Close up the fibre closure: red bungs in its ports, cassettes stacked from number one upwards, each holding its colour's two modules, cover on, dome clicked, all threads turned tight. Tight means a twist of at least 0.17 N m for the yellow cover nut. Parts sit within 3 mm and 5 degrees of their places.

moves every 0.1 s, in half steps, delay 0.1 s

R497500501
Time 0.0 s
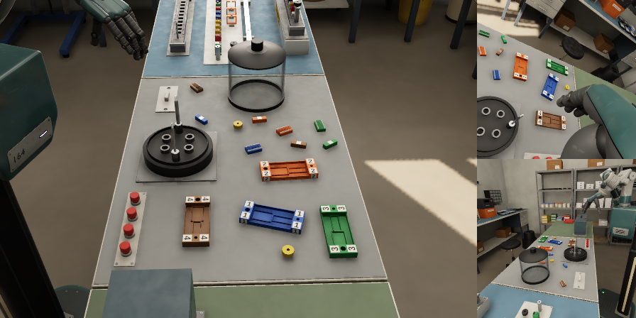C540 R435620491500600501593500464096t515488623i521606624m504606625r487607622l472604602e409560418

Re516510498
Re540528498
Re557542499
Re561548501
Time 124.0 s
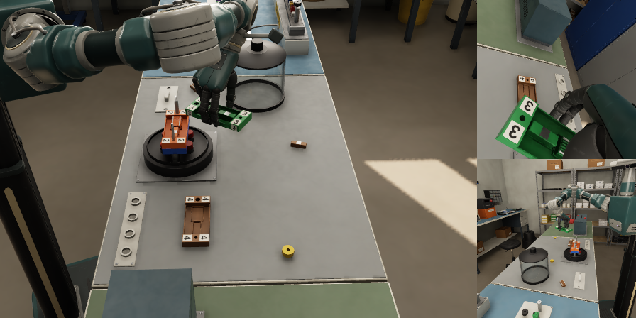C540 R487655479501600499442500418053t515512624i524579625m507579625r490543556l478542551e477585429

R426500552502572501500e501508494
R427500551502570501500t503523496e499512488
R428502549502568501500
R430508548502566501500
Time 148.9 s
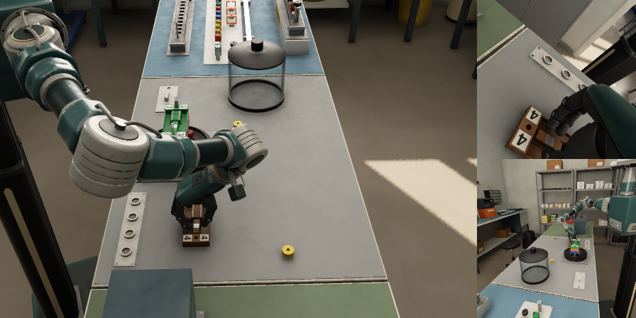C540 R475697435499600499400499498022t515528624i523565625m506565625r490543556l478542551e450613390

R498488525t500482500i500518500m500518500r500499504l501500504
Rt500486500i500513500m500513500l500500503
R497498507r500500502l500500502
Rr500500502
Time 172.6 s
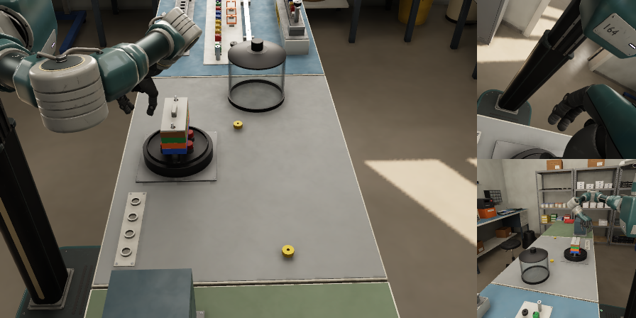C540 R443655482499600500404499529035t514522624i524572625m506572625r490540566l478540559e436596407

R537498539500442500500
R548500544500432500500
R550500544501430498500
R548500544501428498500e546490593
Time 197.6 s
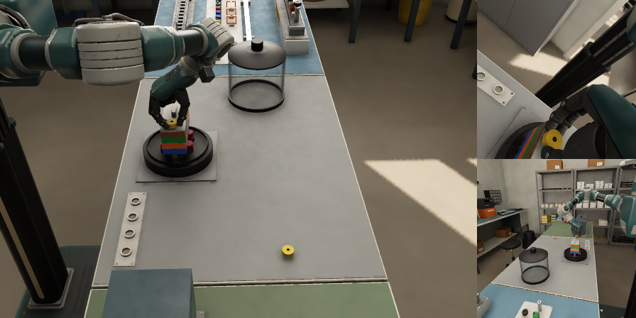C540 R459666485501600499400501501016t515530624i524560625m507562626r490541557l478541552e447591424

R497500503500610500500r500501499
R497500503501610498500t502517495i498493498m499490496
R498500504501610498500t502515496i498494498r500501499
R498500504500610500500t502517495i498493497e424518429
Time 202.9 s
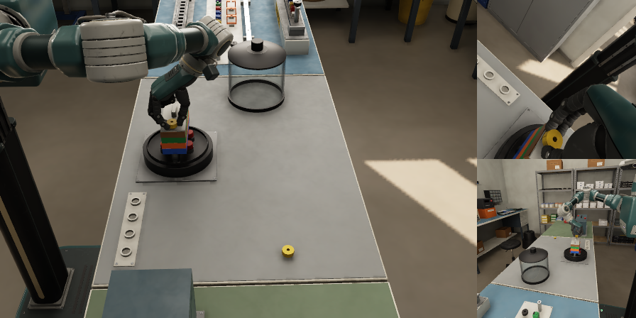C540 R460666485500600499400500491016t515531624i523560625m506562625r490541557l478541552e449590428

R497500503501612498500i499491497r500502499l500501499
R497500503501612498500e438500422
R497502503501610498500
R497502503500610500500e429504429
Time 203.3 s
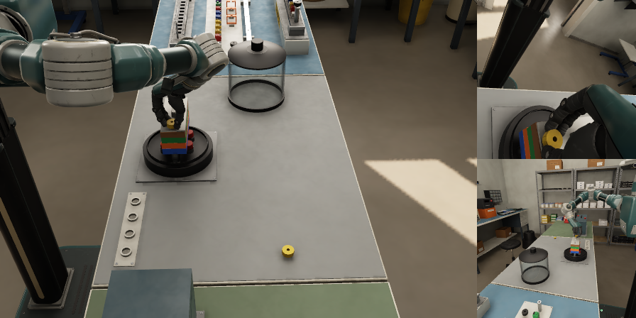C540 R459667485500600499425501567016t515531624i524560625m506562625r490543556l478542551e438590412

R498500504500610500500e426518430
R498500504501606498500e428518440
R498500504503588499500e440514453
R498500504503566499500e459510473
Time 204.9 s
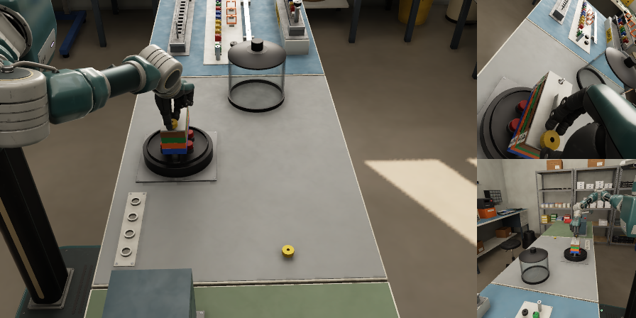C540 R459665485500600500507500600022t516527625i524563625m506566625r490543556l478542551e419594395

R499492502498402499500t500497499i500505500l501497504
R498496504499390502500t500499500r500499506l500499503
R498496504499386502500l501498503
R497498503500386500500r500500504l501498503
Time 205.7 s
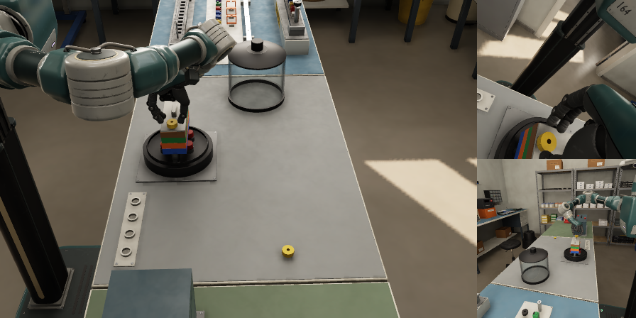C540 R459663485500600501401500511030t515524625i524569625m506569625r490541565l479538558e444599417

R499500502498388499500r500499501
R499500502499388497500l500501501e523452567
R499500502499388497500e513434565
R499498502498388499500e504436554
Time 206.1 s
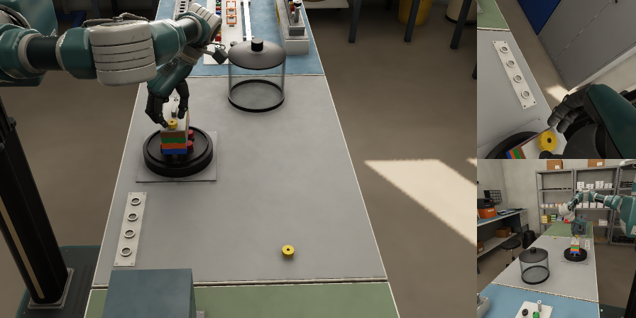C540 R460664485501600501425501434030t515524625i523569625m506569625r490540566l479539559e451593431

R499498502498388499500e498456534
R499502502498388499500e491452525
R499506502498388499500t500503500i500498500m500499501e488460508
R498508504500388500500t500506500i500495500m500496501
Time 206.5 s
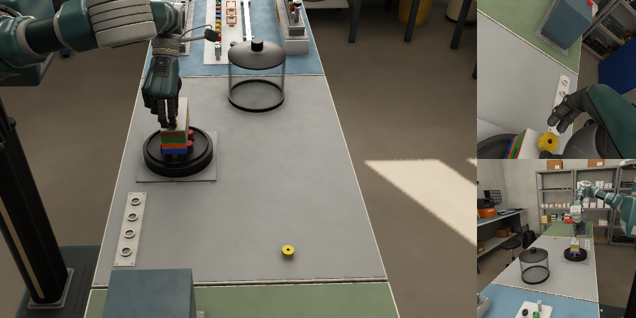C540 R460664485501600500497500400030t515524625i523569625m506569625r490540566l479539559e451581440

R497510503500392500500m500495500e483486470
R497508503500410500500t500505500i500495500m500494500
R497506503498432499500t499500500i500495500m500494500
R498506504498464499500i500495500m500495500
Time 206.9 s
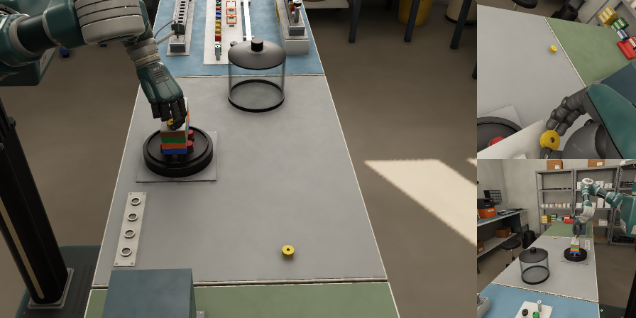C540 R460666485501600501563500423020t516528625i523563625m506563626r490540566l479539559e447577436

R499506502500494500500t499502499i500499500m500499499
R498504504500524500500t500511497i500498499m500497498r500500499
R498502504500548500500t502519495i499494498m500494497r500500497l500500497
R499500502500574500500t503523493i499491497m499490496
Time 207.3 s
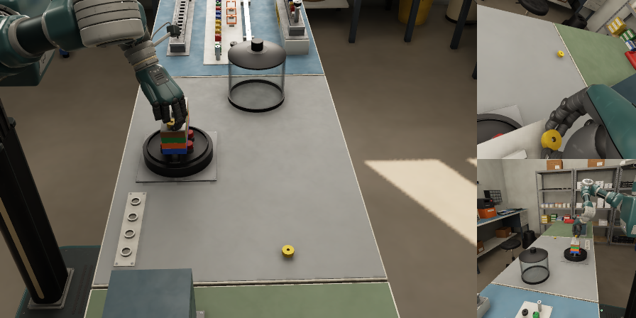C540 R460667485501600500562500422018t514529624i524561625m506562625r490540565l479539559e447577435

R500500500500598500500r500500497l501500497e518516532
R498500499500610500500t504521493r500500497l501501498
R498500499500612500500i498492497r500500497l501501498
R498500499500612500500r500500497l500500498
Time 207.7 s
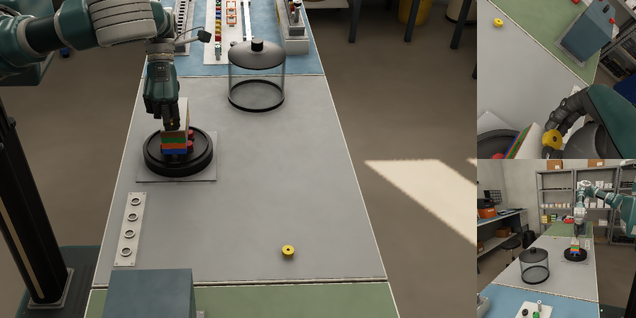C540 R460667485501600500486500401016t515530624i524560625m506562625r490540561l479540555e451582441

R496500500500612500500r500500497l500500498e502518486
R496500500500612500500
R496500500500612500500r500501498l500501498
R496500500501612498500
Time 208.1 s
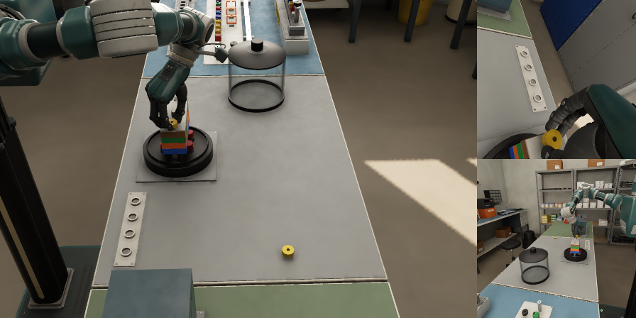C540 R460667485501600499425500434016t515530624i523560625m506562625r490540558l479540553e452585438

R496500500501610498500e475508443
R497500503500610500500r499501499l500501499
R497500503500612500500
R497500503501612498500t503518495i499493498m500491497r500501499
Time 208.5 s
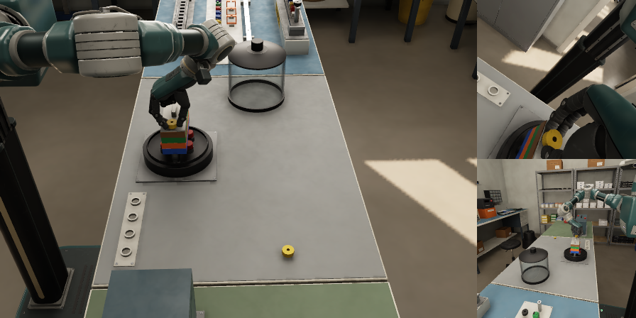C540 R459667485500600499400500509016t516530624i523560625m506562625r490541557l478542552e447587426

R497500503501610498500t502514496i499494498m500492497r500502499
R497500503500610500500t502516495i499493498e434514418
R497500503500612500500t502519494i499492497m500491496e427526417
R497500503501610498500t503521494i498491497m500490496e423528422
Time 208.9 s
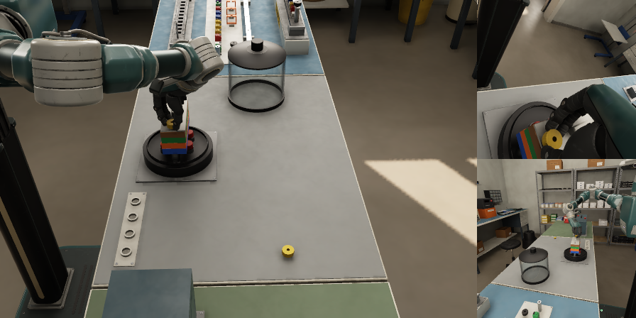C540 R459667485500600499439500579016t516530624i524561625m506562625r490543556l478542551e435589410

R498500504501606498500e427518437
R498500504501588498500t503520493e440510453
R498500504501568498500m499489495e457508470
R498500504500540500500t502515495i499493497m499491496
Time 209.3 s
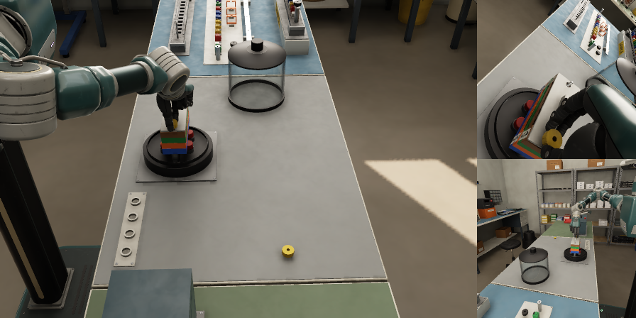C540 R459667485500600500509500600016t516531624i523561625m506562625r490543556l478542551e420593396

R498500504500516500500t502514496i499494498m500492497
hold
Rt502516495
Rt501514496m499493497
Rt500506499i500497499m500497499
R498496504t500499500i500501500m500501500
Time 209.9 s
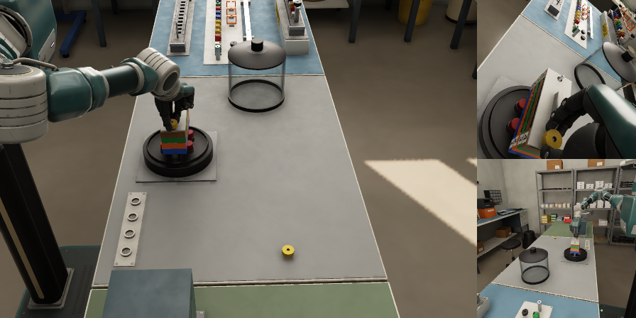C540 R459667485500600500516500599017t516530624i523561625m506562625r490543556l478542551e419592395

Rt500499500
R497496501t500499500i500502500m500502500
R497490501498482499500t500499500i500502500m500502500
R497484501498458499500t500496500i500505500m500505500
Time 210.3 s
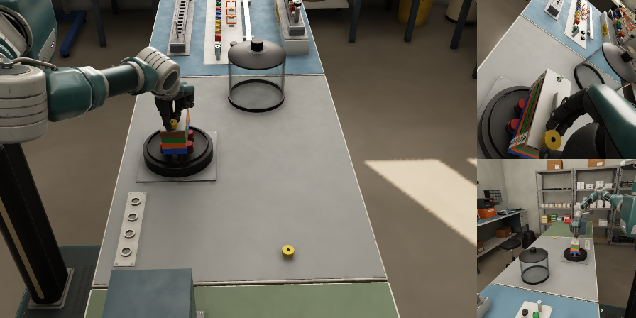C540 R459666485500600500515500599021t516527625i523563625m506564626r490543556l478542551e419592395

R497486503500428500500i500505500m500505500r500499502l500500503e534538513
R497492501499404502500t499498500r500498506l500498505e557542530
R499498502499390502500i500503501r500499504l501497504e571524547
R499498502500388500500i500501500r500497504l501498504
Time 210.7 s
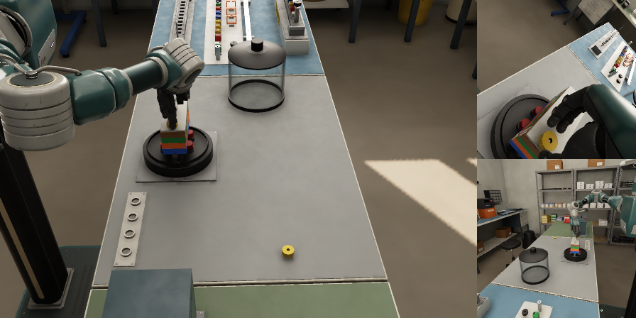C540 R459664485500600499460501591030t516524625i523568625m507569626r490541560l478541555e426598399

R498498504500388500500i500501500r500498503l501499503
R497498501500386500500r500499503l500500502
R497500501498386499500r500500502l500500502e562488578
R500502500498388499500r500500502e553478578
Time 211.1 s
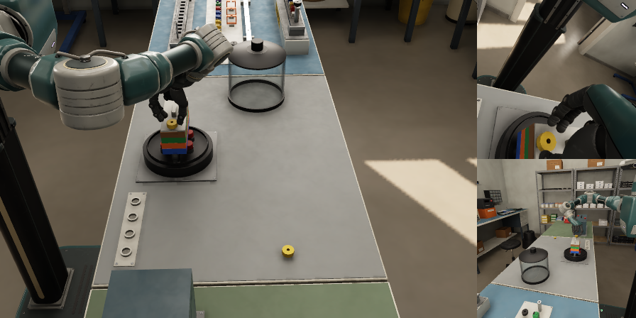C540 R459663485500600500405500532030t515524625i523569625m507569626r490539564l479539558e441599412

R500500500498388499500r500501502
R499500502498388499500
R499500502498388499500e524456568
R499500502498386499500e514434566
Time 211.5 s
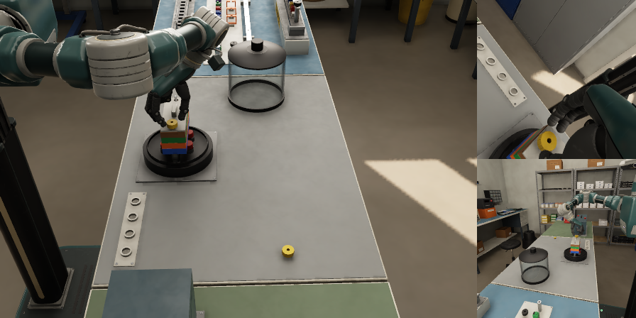C540 R460664485500600501412501453030t515524625i523569625m507569626r490540566l479539559e450596427

R499496502499386497500e504434554
R497498501498388499500
R499502502498388499500e497474516
R498506504500388500500t500504500i500498500m500498500
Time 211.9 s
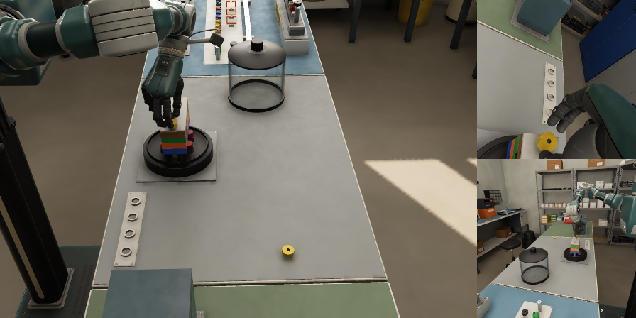C540 R460664485501600500474500403030t515524625i523569625m507569626r490540566l479539559e452584438

R498508504500388500500t500507500i500495500m500494500
R498508504500390500500e483488470
R498508504498408499500t500506500i500495500m500494500e482488468
R497508503498430499500t499500499i500495500m500494499e483494468
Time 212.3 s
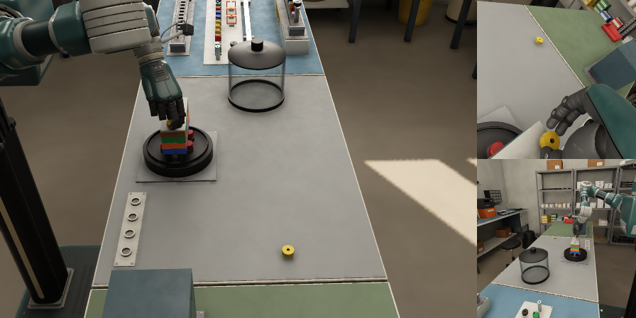C540 R460665485501600501552500415021t516529625i523565625m507564626r490540566l479539559e449581435

R497508501500462500500i500495500m500499499
R497506501500492500500i500495500
R497504503500522500500t499506499i500499500m500498500
R498502504500544500500t500514497i499497498m500494498r500500498l500500499
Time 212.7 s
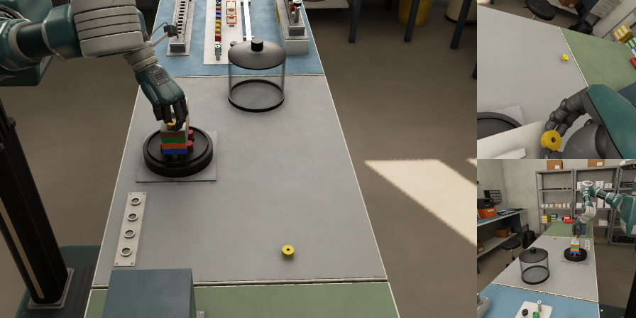C540 R460666485501600500569500427020t516527625i524561626m507562625r490540566l479539559e447581432

R499502502500572500500t502520495i499493497m499491497r500500497l501500497
R498502499500596500500t503522493i498491496m499489495r500500497e519518530
R498500499500608500500r500500497l501501497
R498500499500612500500m499489495r500500497
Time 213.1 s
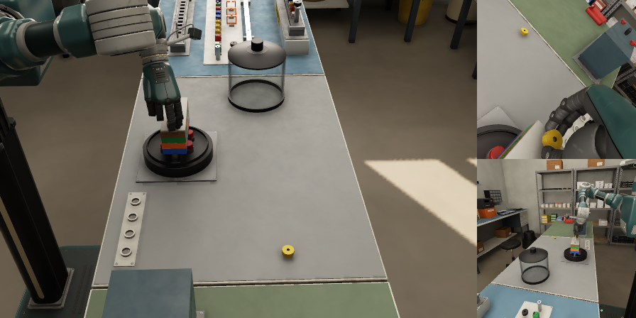C540 R460667485501600500519500402016t515530624i524560625m506562625r490540563l479539557e451583437

R496500500500612500500r500500497l500500498
R496500500500612500500r500500497l500500498e501518487
R496500500500612500500
R495500502500612500500t503520493m500489496r500501497l500501498
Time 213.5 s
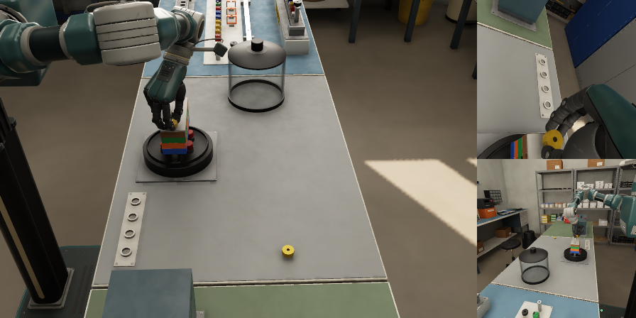C540 R460667485501600500441500419016t515530624i523560625m505562625r490540559l479540554e452588438

R495500502500612500500t503518494i499492498m500490496l500501498
R495500502500612500500t503519494e476510446
R497500503500610500500t504520493m500489495r499501499l500501499
R497500503501610498500l500501499
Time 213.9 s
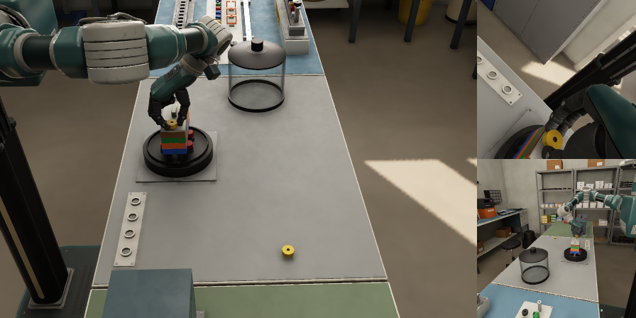C540 R460667485500600499401500487016t514530624i524560625m506562625r490541557l478541552e449591428

R497500503501612498500r499501499
R497500503500612500500e440500423
R498500505500612500500
R499500506501612498500t508520494m499486495r500501500
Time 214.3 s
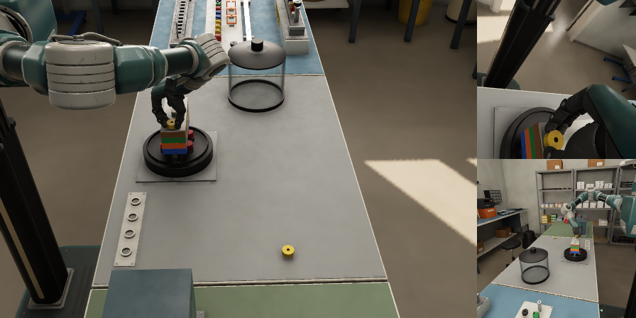C540 R459667484500600499422501563015t512531624i524558625m507564625r490542556l478542551e439591413

R499500506501612498500e425508432
R502500505501612498500t510521494
R502500505503596499500t512521493e441496460
R502500505503572499500e455502469
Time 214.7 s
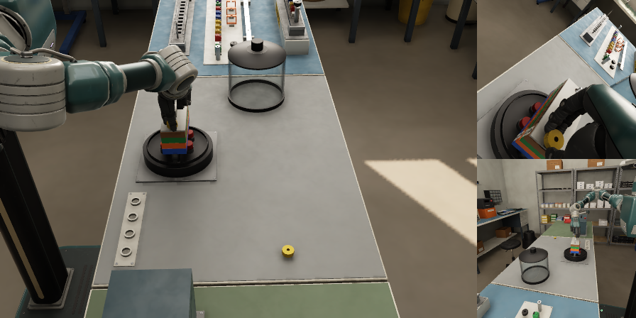C540 R459667485500600499490501600015t509531624i524558625m507564626r490542556l478542551e424591400

R505500504501542498500t513521493m498485493
R507498503499518497500t505518494i499498499m498484493
Rt496509497i499498499m498483492
Rt492509497i499496499m499489496
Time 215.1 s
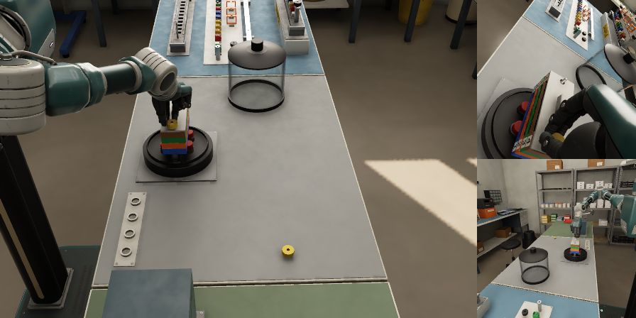C540 R458667486500600501516499599000t526543621i523555624m506560625r490542556l478542551e419590396

Rt493508497
Rt492503499i500499499m500494497r500500501l500499501e499512497
R510498498t491492502i501507501m501501499r500499504l501498503
R510496498t490482503i501513501m501508499r500498508l501498505e498516495
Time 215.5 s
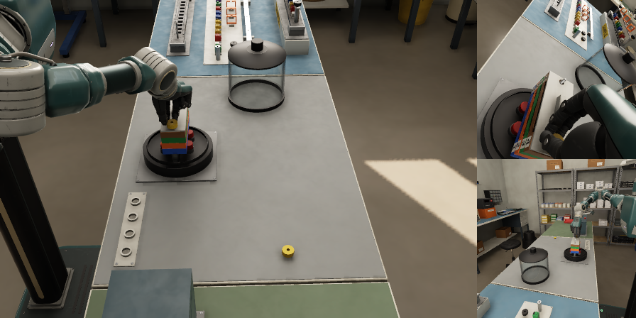C540 R458667486500600501517499599000t526544621i523555624m506561625r490542557l478541552e419591396

R510494498498498499500t489480504i501513502m501509500r500499505e498516495
R509492495498482499500t487478504
R505488498498458499500t488486501r500500502l500500502
R498488504498426499500t496496500e536530514
